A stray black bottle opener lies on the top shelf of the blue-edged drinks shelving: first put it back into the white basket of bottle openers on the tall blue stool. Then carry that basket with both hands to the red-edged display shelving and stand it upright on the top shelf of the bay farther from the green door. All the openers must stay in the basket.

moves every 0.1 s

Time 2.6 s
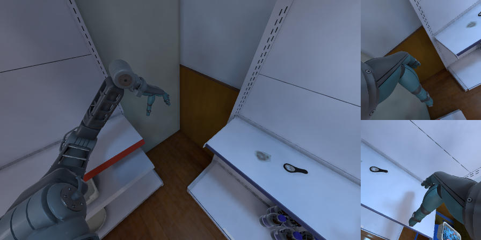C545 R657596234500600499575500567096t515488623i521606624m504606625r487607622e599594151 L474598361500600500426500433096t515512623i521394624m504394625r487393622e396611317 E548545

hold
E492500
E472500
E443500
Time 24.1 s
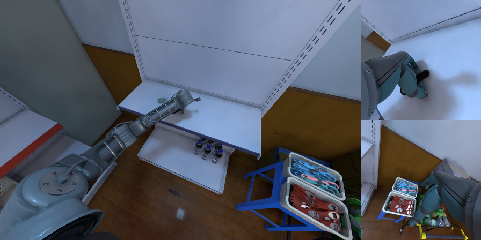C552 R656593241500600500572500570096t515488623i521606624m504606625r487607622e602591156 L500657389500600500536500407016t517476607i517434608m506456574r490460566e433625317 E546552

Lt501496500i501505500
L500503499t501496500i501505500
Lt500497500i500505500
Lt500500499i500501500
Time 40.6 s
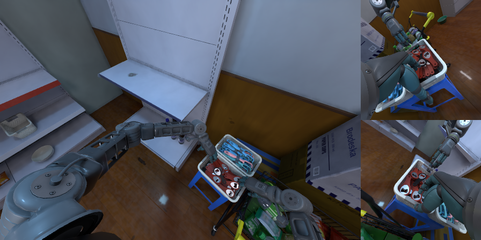C552 R587690272500600500430500571032t515523625i521570626m504570625r488571622e583629173 L540689320500600500430500571095t516510624i520401626m504399626r487405624e441622319 E546552

Lm500490499r500482498
Lr500492498
hold
hold
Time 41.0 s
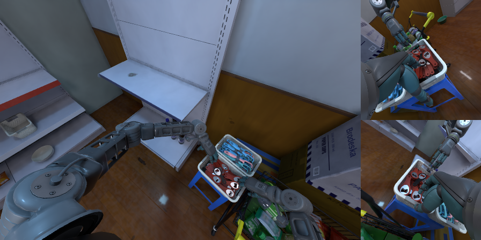C552 R587690272500600500430500571032t515523625i521570626m504570625r488571622e583629173 L540689320500600500430500571096t515512623i521396625m504394625r487393622e441622319 E546552

R500502500 L500502499t500490502i500505501m500507501r500506500
R500504500 L501505499t500483502i500512501m500513501r500512500
R499507500 L501507499t500484501i500510500m500513500r500512500
R499508500 L501508500t500489500i500506499m500511500r500512500
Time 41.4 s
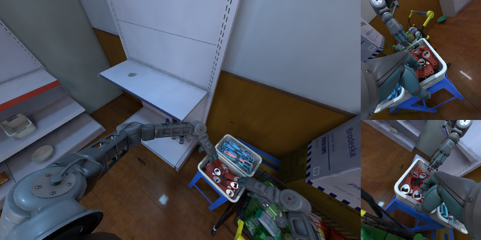C552 R587691273500600500430500571032t515523625i521570626m504570625r488571622e582629173 L540691320500600500430500571076t515498625i521408627m504405626r488404622e442623318 E546552

R500510499 L500510500t500490500i500507499m500512500r500512500
R500512499 L500512500t500487500i500510500m500512500r500512500
R499513499 L501514499t500487500i500511500m500512500r500512500
R499514500 L501514499t500490500i500511500m500512500r500512500
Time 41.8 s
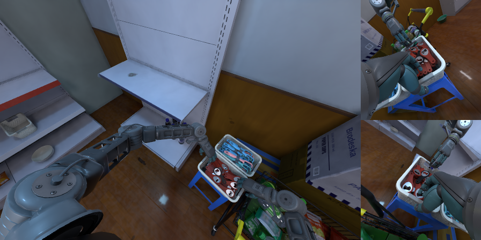C552 R587696272500600500430500571032t515523625i521570626m504570625r488571622e581631174 L541696320500600500430500571051t515484625i521417626m504419625r488418622e443624317 E546552

R500513500500501500500 L500513500t500492500i500511500m500511500r500511500
R500511500 L500511501t500498500i500505500m500505500r500505500
R501509500 L500509500t500497500i500506500m500503500r500504500
R500508501 L500508500t500493498i500505499m500503499
